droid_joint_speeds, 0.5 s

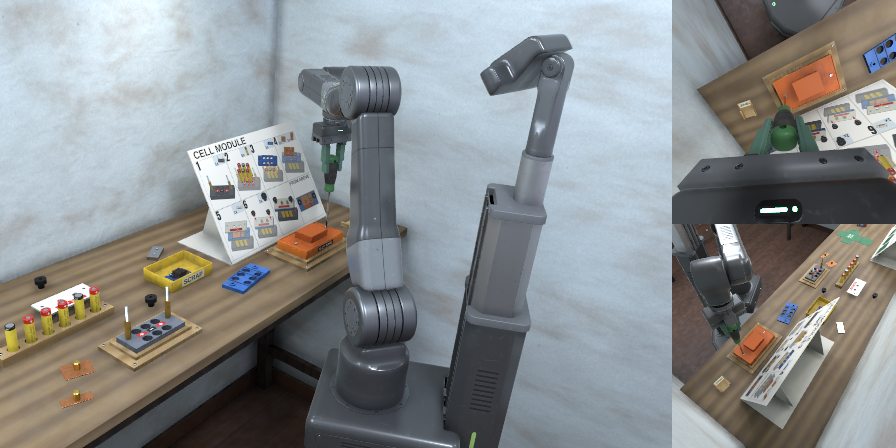R joints 61 29 63 0 88 -16, 254 -492 1039, -1 0 -100, 70 71 -1, 31. Torso joints 342. Base. Camera 15 1059 1587, 12 -90 -41, -98 -17 8

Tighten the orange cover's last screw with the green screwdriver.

[-0.01, -0.01, 0.01, 0.01, 0.00, 2.07, 0.80, 0.000, 0.000, 0.000, 0.000]
